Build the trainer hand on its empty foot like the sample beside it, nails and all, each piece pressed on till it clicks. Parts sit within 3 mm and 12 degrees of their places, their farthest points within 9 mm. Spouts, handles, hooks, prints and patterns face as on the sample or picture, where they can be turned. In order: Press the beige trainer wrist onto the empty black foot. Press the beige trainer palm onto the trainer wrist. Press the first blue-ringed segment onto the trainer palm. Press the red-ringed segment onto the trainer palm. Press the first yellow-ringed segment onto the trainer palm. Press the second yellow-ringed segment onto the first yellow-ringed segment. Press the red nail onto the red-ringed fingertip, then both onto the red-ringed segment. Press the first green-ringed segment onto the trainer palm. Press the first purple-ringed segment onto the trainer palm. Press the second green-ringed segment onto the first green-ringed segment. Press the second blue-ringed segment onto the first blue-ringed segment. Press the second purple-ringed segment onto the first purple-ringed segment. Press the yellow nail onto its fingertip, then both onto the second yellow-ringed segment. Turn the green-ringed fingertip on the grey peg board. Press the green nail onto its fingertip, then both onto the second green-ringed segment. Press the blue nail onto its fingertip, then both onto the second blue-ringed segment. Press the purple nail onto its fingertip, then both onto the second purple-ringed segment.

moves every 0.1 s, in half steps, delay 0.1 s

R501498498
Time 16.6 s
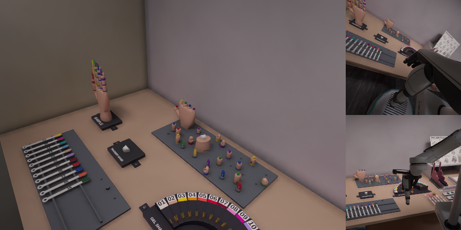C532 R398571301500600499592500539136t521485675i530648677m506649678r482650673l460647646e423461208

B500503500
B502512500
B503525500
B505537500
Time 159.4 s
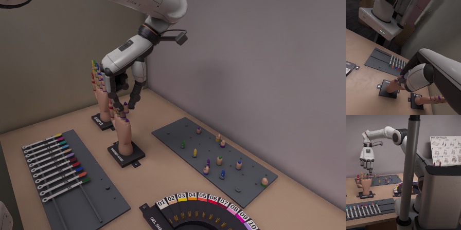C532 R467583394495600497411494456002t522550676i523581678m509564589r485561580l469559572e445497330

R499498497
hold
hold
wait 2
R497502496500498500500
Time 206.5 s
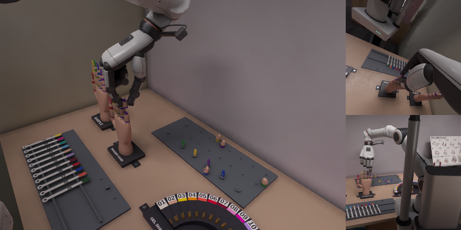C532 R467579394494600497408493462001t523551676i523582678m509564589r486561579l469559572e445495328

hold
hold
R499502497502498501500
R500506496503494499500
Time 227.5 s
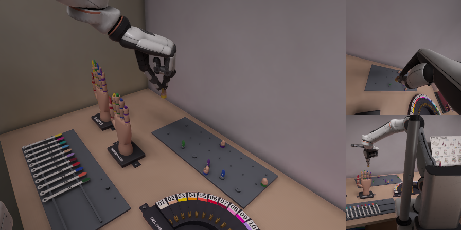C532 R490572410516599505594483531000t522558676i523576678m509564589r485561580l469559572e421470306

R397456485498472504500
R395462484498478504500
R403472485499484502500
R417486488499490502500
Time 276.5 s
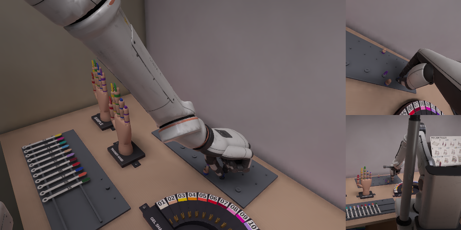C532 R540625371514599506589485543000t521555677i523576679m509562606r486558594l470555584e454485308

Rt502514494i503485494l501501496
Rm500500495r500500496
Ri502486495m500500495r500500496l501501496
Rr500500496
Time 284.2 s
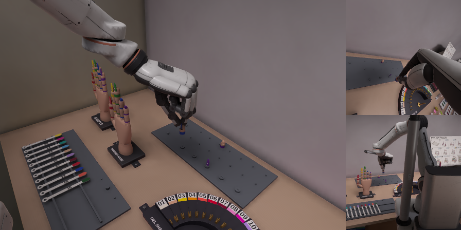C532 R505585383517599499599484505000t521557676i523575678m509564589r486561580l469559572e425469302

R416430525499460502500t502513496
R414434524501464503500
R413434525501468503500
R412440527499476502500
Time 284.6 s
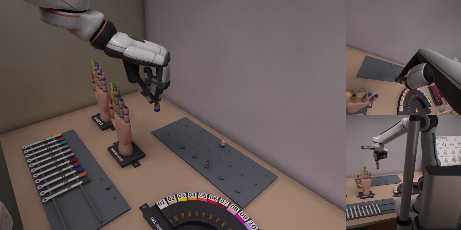C532 R487571388516599504593483532000t520558676i523575678m509564589r486561580l469559572e415463288

R412444527498482504500
R420456524500486504500
R433468520501490503500
R451488515
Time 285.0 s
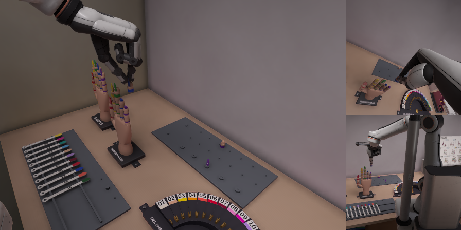C532 R469560394516599505589484544000t521558676i523575678m509564589r486561580l469559572e410461279

R468504512
R485524504501498503500
R496532500
R501522498
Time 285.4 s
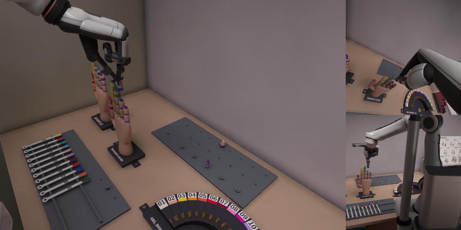C532 R463562396515599506588484545000t521558676i523575678m509564589r486561580l469559572e409461280

R501506498499500502500
hold
hold
hold
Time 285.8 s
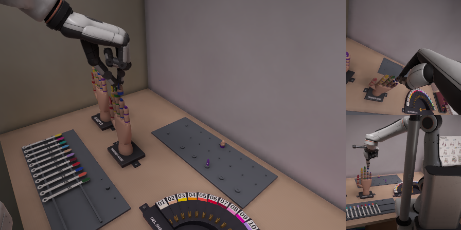C532 R463564397514599505588485545000t521558676i523575678m509564589r486561580l469559572e410462281

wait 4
R501500498
hold
R502500496
hold
R501498498
hold
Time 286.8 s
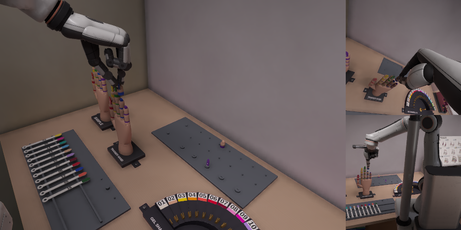C532 R463564396514599505588485545000t521558676i523575678m509564589r486561580l469559572e410462281

R501504498501500503500
R502508496504498506500
R502510496506498507500
R501510498504498506500
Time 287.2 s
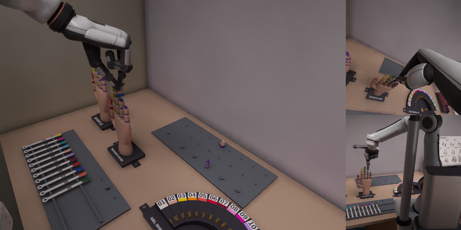C532 R463566397511599507588487546000t521558676i523575678m509564589r486561580l469559572e410462281

R501510498
R501508498
R501508498
R501508498
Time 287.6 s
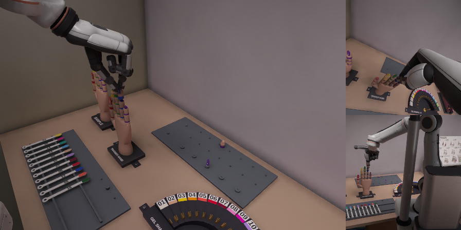C532 R463568397509599508588488546000t521558676i523575678m509564589r486561580l469559572e410462281

R499510497
R499512497
R499514497
R502516496
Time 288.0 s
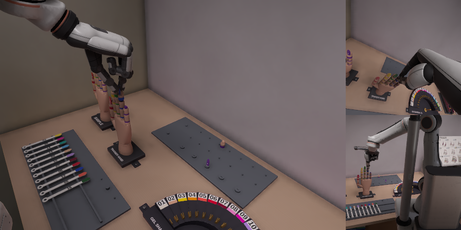C532 R463569397509599508588488546000t520558676i523575678m509564589r486561580l469559572e410462282

hold
R500512496
hold
hold
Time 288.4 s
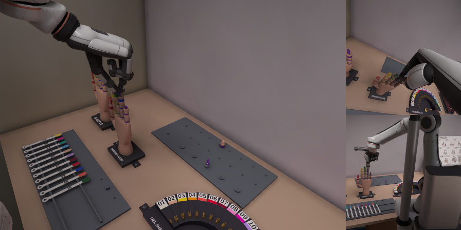C532 R463570397509599508588488546000t520558676i523575678m509564589r486561580l469559572e410462282

hold
R502512496
R502516496
R500518496
R500520496
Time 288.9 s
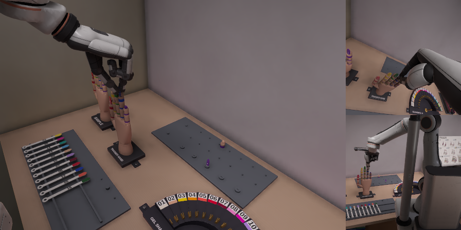C532 R463570397510599509588487546000t520558676i523575678m509564589r486561580l469559572e410462283

hold
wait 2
R500514496
R500506496
R501502498
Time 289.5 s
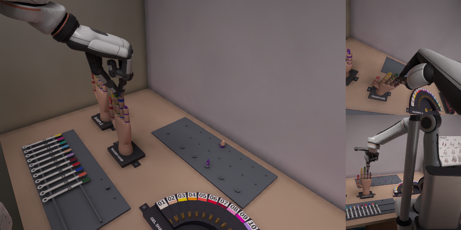C532 R463570397510599509588487546000t520558676i523575678m509564589r486561580l469559572e410462282

R501498498
R500496496
R500496496
R501496498t502508497i502490496
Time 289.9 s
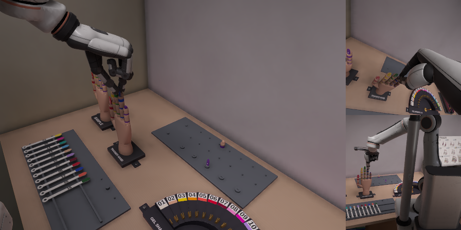C532 R463570397509599508588488546000t520558676i523575678m509564589r486561580l469559572e410462282

Rt501505498i501492497
Rt502506498
Rt502509498i502490497
Rt502511497i502489496
Rt502512496i502487495
hold
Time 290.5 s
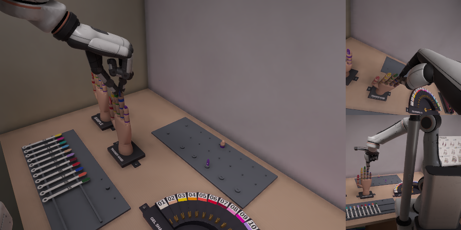C532 R463570397509599508588488546000t521557676i523575678m509564589r486561580l469559572e410462282

Rt502513495i502486494
Ri502486495
hold
R499494497
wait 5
Rt501506498i501493498
Rt500501500i500499500
Rt500499500i500501500
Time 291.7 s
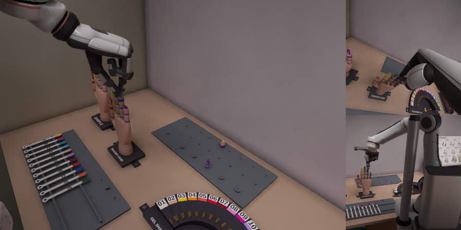C532 R463570397509599508588488546000t520557676i523575679m509564589r486561580l469559572e410462282

Rt500499500i500501500
Rt500498499i500502499
Rt500498500i499503500
Rt501495500i499507499m500497504r500497504l501498503
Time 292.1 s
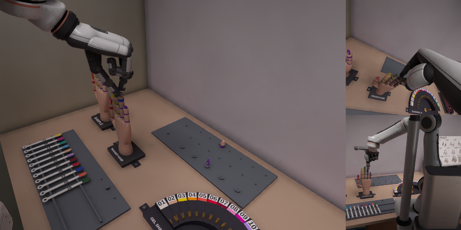C532 R463569397509599508588488546000t520554676i523577678m509564589r486561580l469559572e410462282

Ri499506500m500497506r500496505l501496505
Rt501497501m500499511r500497509l501497507
Rm500500509r500499507l500499504
Rm500499506r500500506l500500503
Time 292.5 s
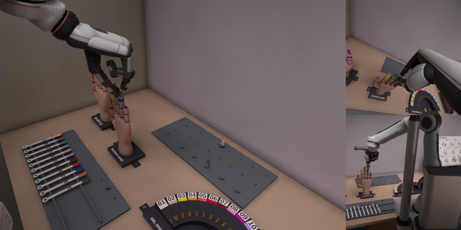C532 R463569397509599508588488546001t521550676i522583678m509561598r486557587l470556579e410462282

Rm499500503l501500502
Rm499500503r500500503l501500502
Rr500500503l501500502
Rm500501503l500500503
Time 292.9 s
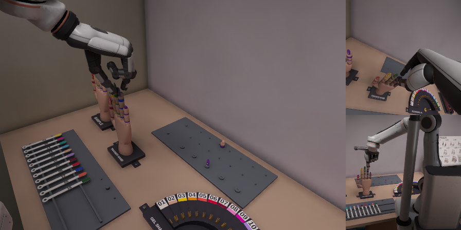C532 R463569397509599508588488546001t521550677i522583678m509561603r486557592l470556581e410462282

R501490498t500499500i500501500
R501474498l500500502
R504462495
R511462496
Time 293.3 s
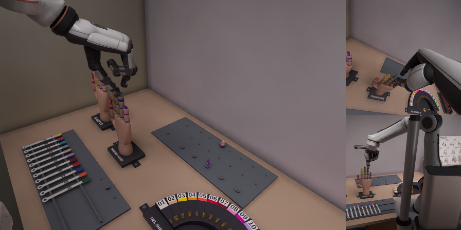C532 R463566397509599508588488546003t521549677i522584678m509562606r486557594l470555584e410462281

R525474494
R543490489
R562506485
R577522481499500497500
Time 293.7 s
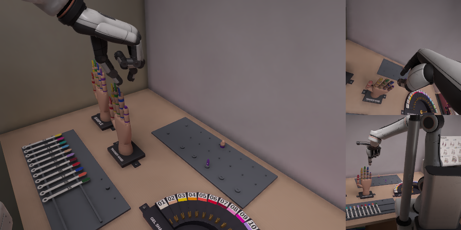C532 R470562395509599508588488546003t521549677i522584678m509562606r486557594l470555584e410461279

R587536479497500496500
R591546481497500496500
R589552480498498495500
R589556480496498494500
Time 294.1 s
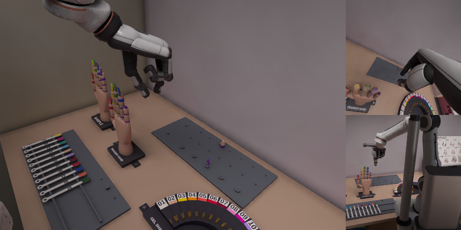C532 R489571392510599505587489547003t521549677i522584678m509562606r486557594l470555584e415462284

R587560479494500493500
R582562481495498491500
R579566482497498492500
R577568483497498492500
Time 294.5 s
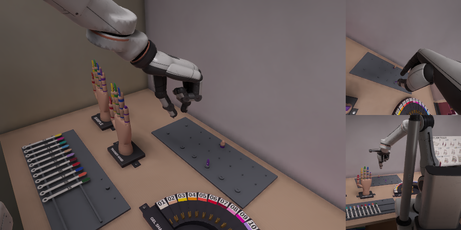C532 R508584388514599502586487549003t521549677i522584678m509562606r486557594l470555584e424466294

R572572483497500492500
R568578483498500495500
R560580486500498496500
R547576489500500496500
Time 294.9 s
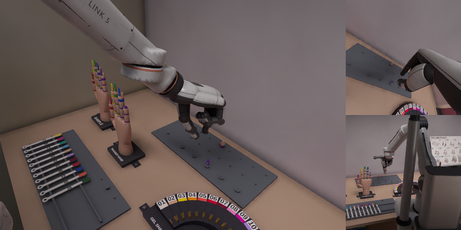C532 R524601384517599499585486550003t521549677i522584678m509562606r486557594l470555584e436473303

R529564494500500496500
R515552496
R505534498
hold
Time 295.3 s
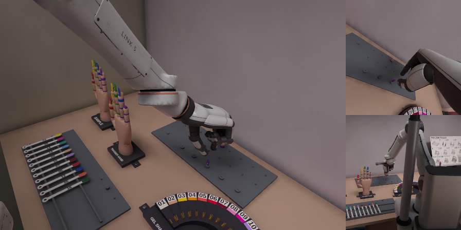C532 R530615383518598498585485551003t521549677i522584678m509562606r486557594l470555584e445480310

R498500499
hold
hold
hold
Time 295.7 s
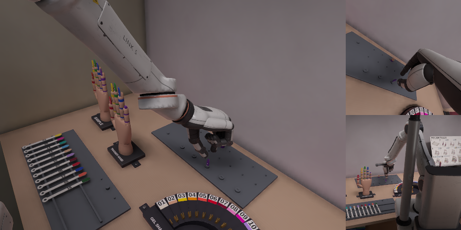C532 R530616383519598499585485551003t521549677i522584678m509562606r486557594l470555584e446481311

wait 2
R499502497
R499508497
R497514496
R497516496
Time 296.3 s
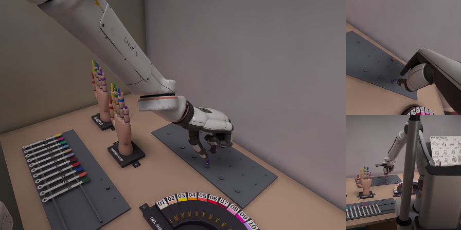C532 R530618383519598499585485551003t521549677i522584678m509562606r486557594l470555584e446482311

R498516499500502500500
R498518499
R499518497500500500500
R499516497
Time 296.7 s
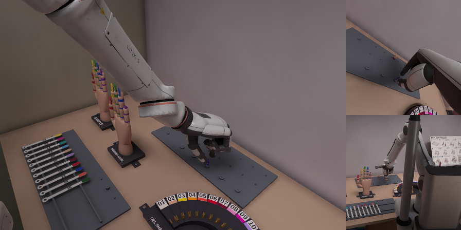C532 R530622383518598498585485550003t521549677i522584678m509562606r486557594l470555584e448484313

R501510498
R499508497t500504500i500498500
R499504497t500506500i500496500
Rt500506500i500496500
